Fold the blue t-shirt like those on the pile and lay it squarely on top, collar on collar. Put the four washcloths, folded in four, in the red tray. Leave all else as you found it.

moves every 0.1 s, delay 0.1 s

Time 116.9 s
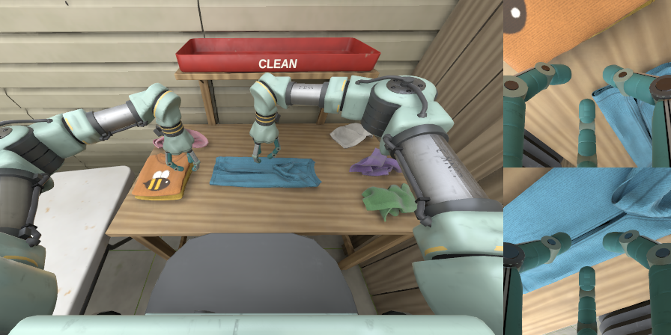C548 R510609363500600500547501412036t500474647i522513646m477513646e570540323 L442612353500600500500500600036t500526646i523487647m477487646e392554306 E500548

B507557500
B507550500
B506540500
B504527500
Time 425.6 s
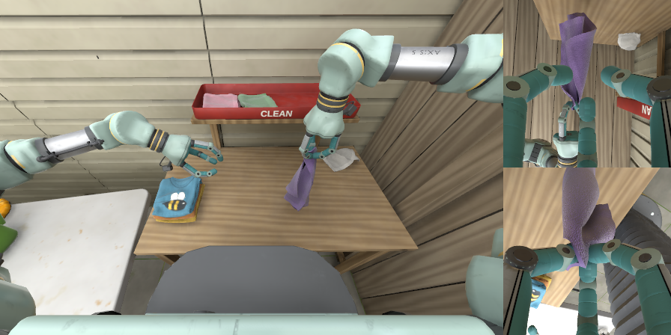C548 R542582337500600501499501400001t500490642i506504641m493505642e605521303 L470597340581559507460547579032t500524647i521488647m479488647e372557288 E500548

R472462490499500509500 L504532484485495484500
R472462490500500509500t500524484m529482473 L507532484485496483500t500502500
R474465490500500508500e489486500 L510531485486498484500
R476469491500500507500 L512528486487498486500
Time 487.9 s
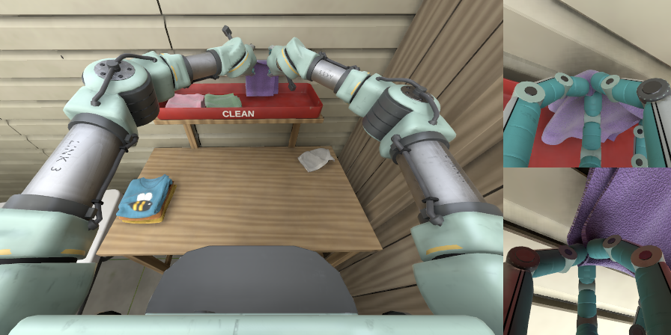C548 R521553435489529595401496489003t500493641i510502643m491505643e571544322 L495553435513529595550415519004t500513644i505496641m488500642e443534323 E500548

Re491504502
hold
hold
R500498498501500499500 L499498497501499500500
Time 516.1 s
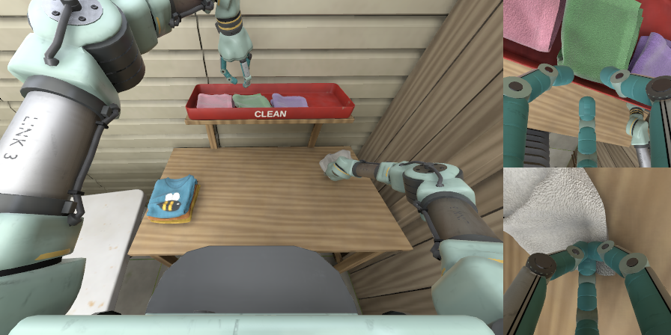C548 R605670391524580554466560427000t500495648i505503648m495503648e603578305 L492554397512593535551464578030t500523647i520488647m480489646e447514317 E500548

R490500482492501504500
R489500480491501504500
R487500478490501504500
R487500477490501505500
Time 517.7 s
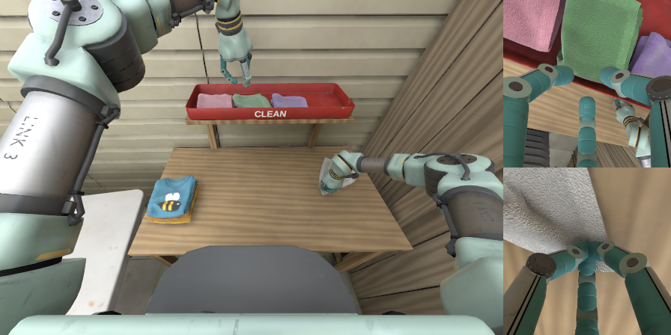C548 R590670366509598518455520413000t500495648i505503647m495503648e609570303 L492554397512593535551464578030t500523647i520488647m480489646e447514317 E500548

R485500478490501505500
R485500478490501505500
R485500479491501504500
R486501480492501504500
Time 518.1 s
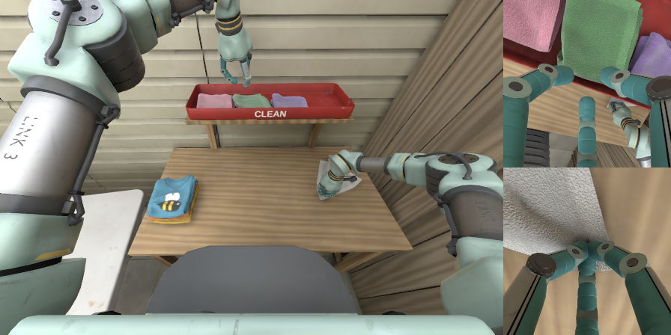C548 R586670360504600508453509412000t500495648i505503647m495503648e609569303 L492554397512593535551464578030t500523647i520488647m480489646e447514317 E500548

R488500483493501503500
R491500486494501502500
R494500490
R496501494498500501500
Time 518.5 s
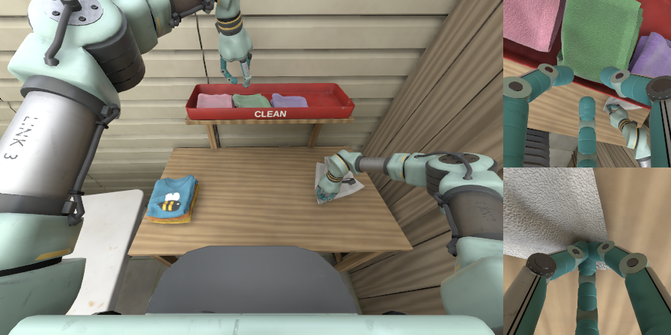C548 R582670355501600501452501412000t500495648i505504648m495503648e609569303 L492554397512593535551464578030t500523647i520488647m480489646e447514317 E500548

hold
hold
hold
R497500497
R494500496
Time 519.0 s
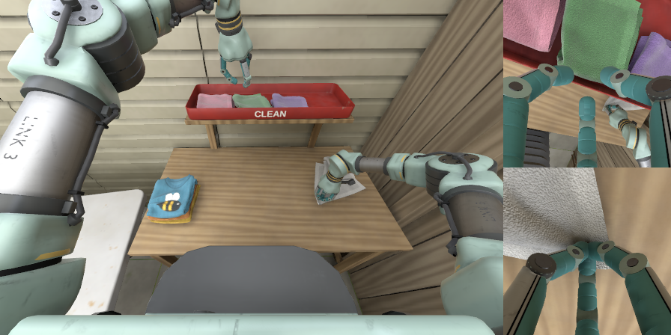C548 R582670355500600500452500412000t500495648i505504648m495503648e609569303 L492554397512593535551464578030t500523647i520488647m480489646e447514317 E500548

R490501494
R484501492499499500500
R479500490500498500500
R474500488
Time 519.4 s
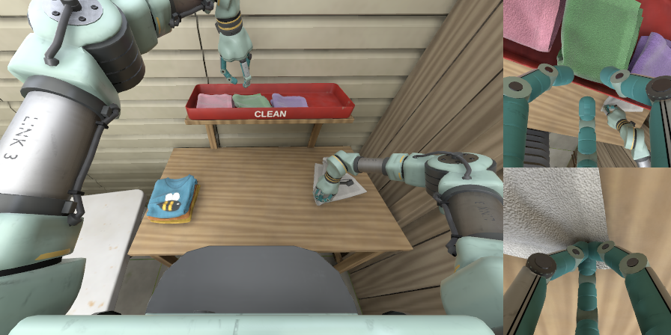C548 R579670353500600500452500412000t500495648i505504648m495503648e608569304 L492554397512593535551464578030t500523647i520488647m480489646e447514317 E500548

R471500486500497500500
R469500486
R468500486499497500500
R468501486
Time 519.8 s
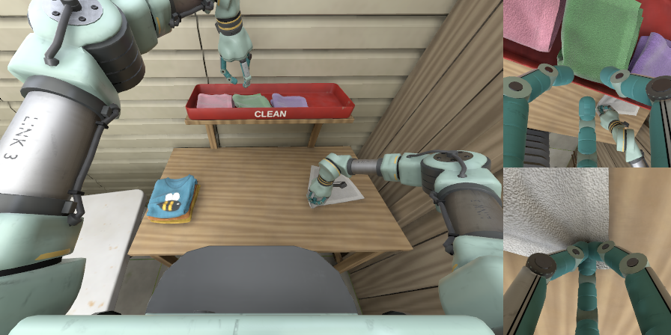C548 R571670350500600500454500411000t500495648i505504648m495503648e607569305 L492554397512593535551464578030t500523647i520488647m480489646e447514317 E500548

R468501486500498500500
R468500487500498500500
R468500487500498500500
R467501487500497500500
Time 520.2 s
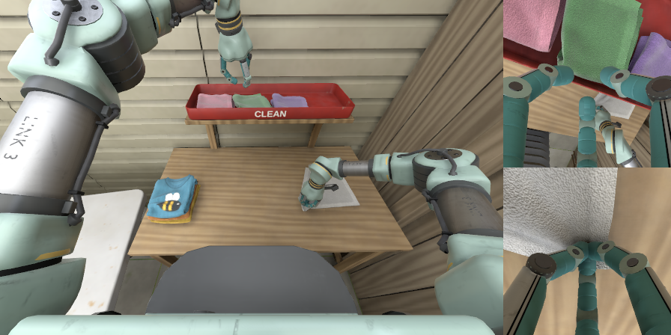C548 R561670346500600500456500410000t500495648i505504648m495503648e604569307 L492554397512593535551464578030t500523647i520488647m480489646e447514317 E500548

R467501487
R467501488500498500500
R467500488499498500500
R467500488499498500500
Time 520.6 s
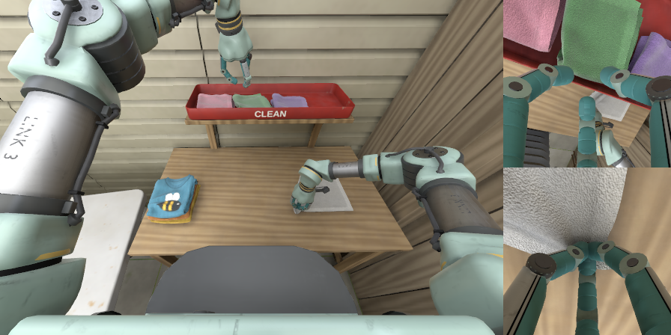C548 R551670343500600500458500409000t500495648i505504648m495503648e600570310 L492554397512593535551464578030t500523647i520488647m480489646e447514317 E500548

R467501488
R467501489500498500500
R467500489500498500500
R467500489500498500500
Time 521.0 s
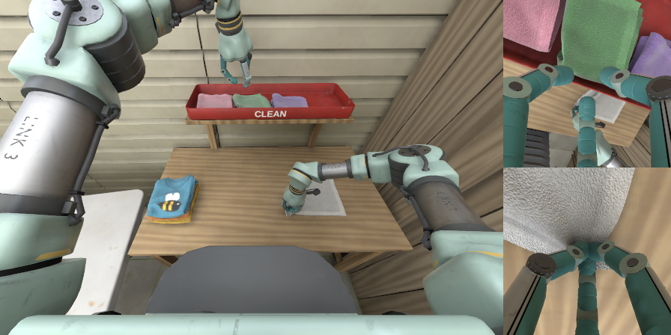C548 R541670340500600500460500408000t500495648i505504648m495503648e594571313 L492554397512593535551464578030t500523647i520488647m480489646e447514317 E500548

R467501489500498500500
R467501489500498500500
R467501489500498500500
R467501489500498500500
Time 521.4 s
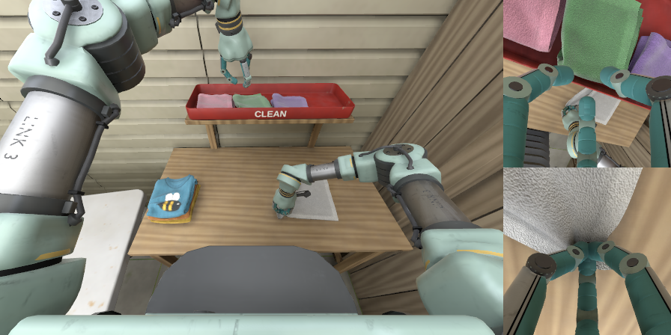C548 R531670337500600500462500407000t500495648i505504648m495503648e587573315 L492554397512593535551464578030t500523647i520488647m480489646e447514317 E500548

R467501489500498500500
R467501490500498500500
R467500490500498500500
R467500491500498500500
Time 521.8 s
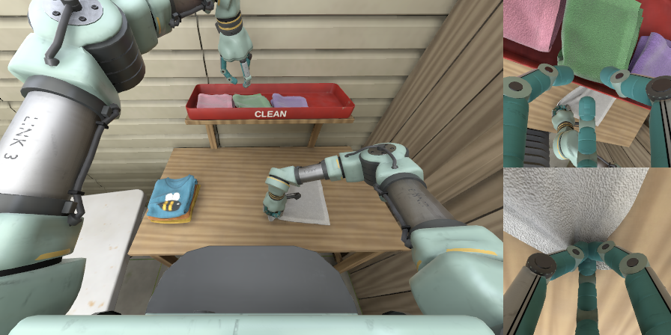C548 R521670335500600500464500407000t500495648i505504648m495503648e580574318 L492554397512593535551464578030t500523647i520488647m480489646e447514317 E500548

R467500491500498500500
R467501491500498500500
R467501491500498500500
R470500492
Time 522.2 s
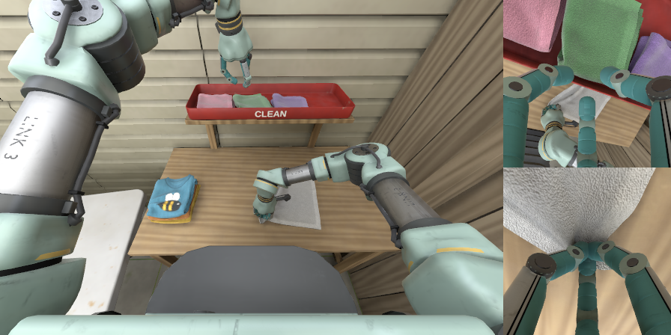C548 R511670332500600500466500406000t500495648i505504648m495503648e572576319 L492554397512593535551464578030t500523647i520488647m480489646e447514317 E500548

R473500493500498500500
R479501494
R484501495
hold
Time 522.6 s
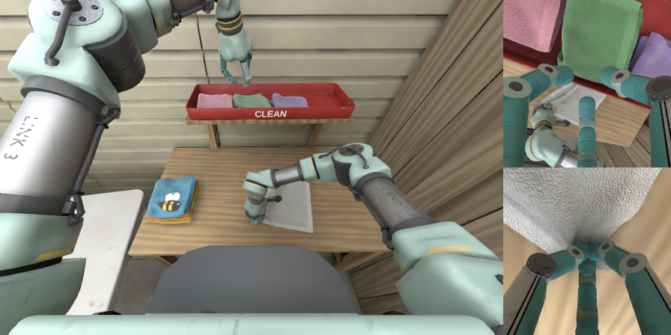C548 R503670331501600500468500405000t500495648i505504648m495503648e564577320 L492554397512593535551464578030t500523647i520488647m480489646e447514317 E500548

hold
hold
hold
R499495499 L497499491499499500500
R499488498 L495499483498497500500
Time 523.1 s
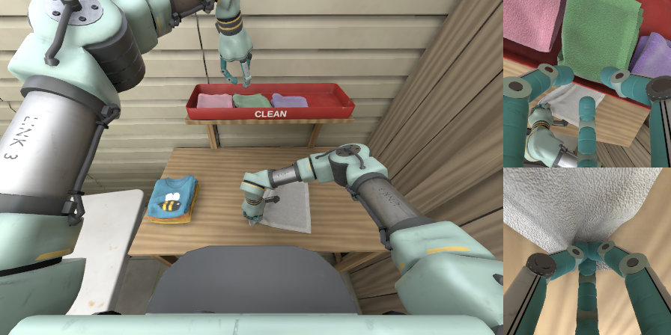C548 R502670330501600500468500405000t500495648i505504648m495503648e562577320 L492554397512593535551464578030t500523647i520488647m480489646e447514317 E500548

R499479499 L491499471496495501500
R501473498t500536471i461476457m540477456 L489500461494493500500
R507470497t500528479i469481470m532481469 L485505451491491498500
R516470495500501501500t500512491i485490488m516490488 L483511445489491496500
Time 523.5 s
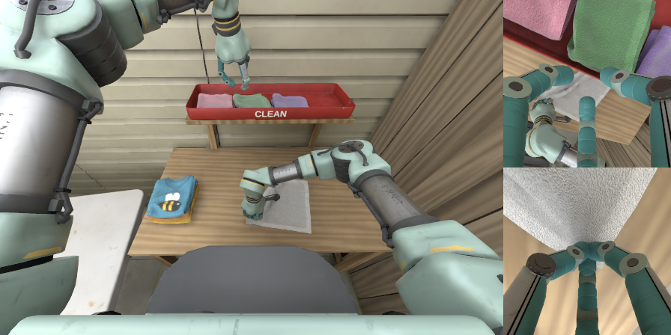C548 R502665330500600500468500405000t500496648i505504648m495503648e563574321 L490554390510594532547467582030t500523647i520488647m480489646e440511315 E500548

R528473493t500494498i504501498m496502498 L482520442488491494500
R538476491499502501500t500498499i501500499m500500499 L483527441487491494500
R545480489499502500500t500492499i507504499m493504499 L485534444487491493500
R547484488499502500500t500497500i503502500m497502500 L488538448487490493500
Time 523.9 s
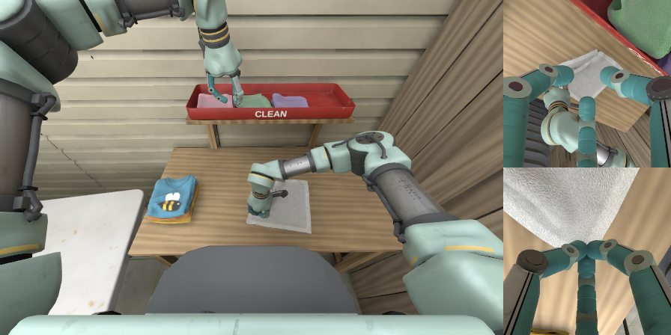C548 R509656329499600500467500406001t500491647i507504646m492504647e573568321 L484560372513597522537475590030t500523647i520488647m480489646e424510312 E500548

R545490488500502500500t500493500i506504500m494504500 L492540454489491495500
R542494489500502500500t500497500 L497542459491491497500
R539497490t500495500i505503500m496503500 L501545464493492499500
R538498490500502500500m497502500e532494486 L504549467494492500500
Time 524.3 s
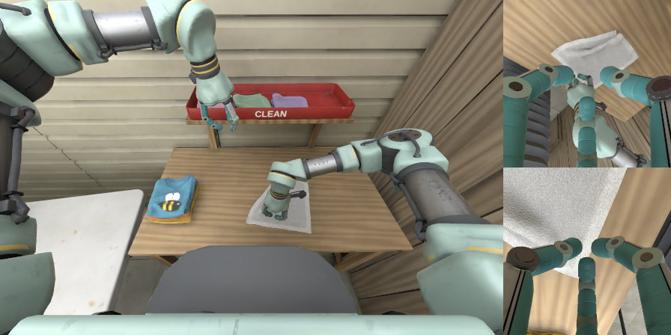C548 R523652325499600500465499406013t500485647i512507646m487507647e587564317 L481573357517598512526484595030t500523647i520488647m480489646e412517312 E500548

R537499490t500496500i503502500m497502500 L506553470495493500500
R536499490500502500500t500496500i503502500m496502500 L507556472496493501500
R535499490 L508559473496493501500
R533499490500502499500t500497500i503502500m497502500 L510561475496493501500
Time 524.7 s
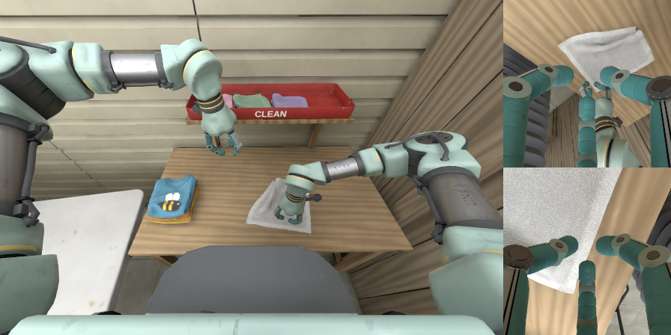C548 R535652322499600500463499407022t500481647i516510646m484509647e598562312 L483590347516598507517490598030t500523647i520488647m480489646e409526314 E500548

R531499490500502499500 L511562476496493501500
R528499491t500498500i503501500m498501500 L512562478496493501500
R525499492500502500500 L512561479497493501500
R522499493t500498500i502501500m498501500 L512560480497493502500t500501500m499499500
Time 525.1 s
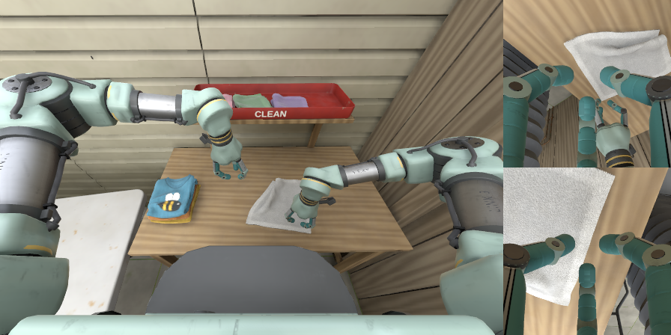C548 R546652319500600500461499408028t500478647i519511646m481511647e607561307 L486610339514599504509495599030t500523647i520488647m480489646e411538318 E500548

R519501494 L512559481498493503500
R516503494500501500500t500498500i501501500m498501500 L514559482498493504500t500502500i501499499m498499500
R514506495 L515559483498494504500
R513508495500501500500i501501500 L516558484499494505500t500502500i502499500m498499500
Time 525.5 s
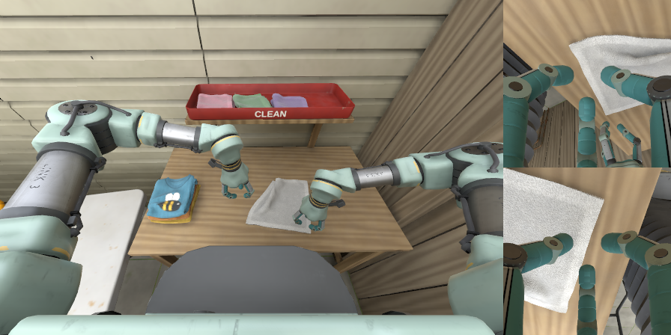C548 R552653318499600500460499408032t500476647i521512646m479512647e613561302 L490630333511599502502498600031t500524647i520488647m479488646e417551321 E500548

R511508496t500499500e504501496 L516554486499494505500
R509508496e503501497 L515548488499495504500
R505506497500501500500e500503499 L512538491499496503500
R503505498 L508528493500497502500
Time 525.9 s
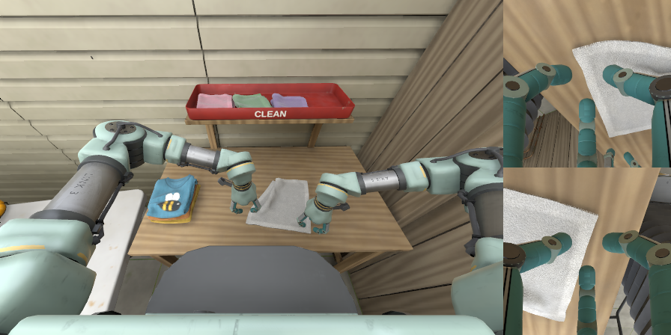C548 R556656317499600500459499409034t500475647i522513646m478512647e615562300 L495648329505600500495500600035t500526647i522487647m478487646e426563323 E500548

L504517496
L502508497
hold
L499499499500500500500
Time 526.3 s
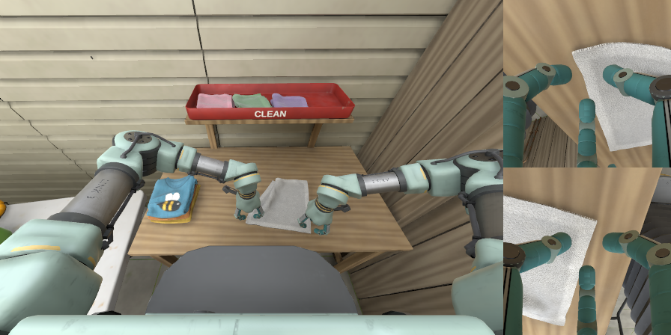C548 R557657316499600499458499409035t500474647i522513646m478512647e615563299 L497656328503600500493500600035t500526647i522487647m478487647e430569322 E500548

hold
L499498499
hold
hold
R500499500 L499498500
R500500500
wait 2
